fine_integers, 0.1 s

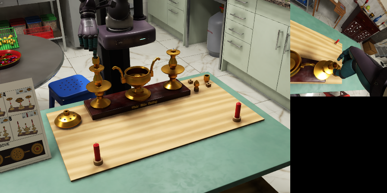R 424 -228 283, 0 0 -100, 96 -28 0, 19, tips 15 23 125, 15 71 126, 6 44 74, -10 40 66, -21 39 59. Base. Camera 1680 -517 809, -80 32 -50, 39 92 -3
42443,-22814,28288,-25111,-18847,44,1908,1471,2314,12457,1538,7063,12588,613,4381,7423,-986,4043,6584,-2134,3888,5947,0,0,0

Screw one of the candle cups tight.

42498,-22792,28447,-23185,-21266,-28,1926,1487,2315,12462,1527,7039,12583,605,4394,7446,-991,4015,6593,-2072,3884,5921,4,-5,-4
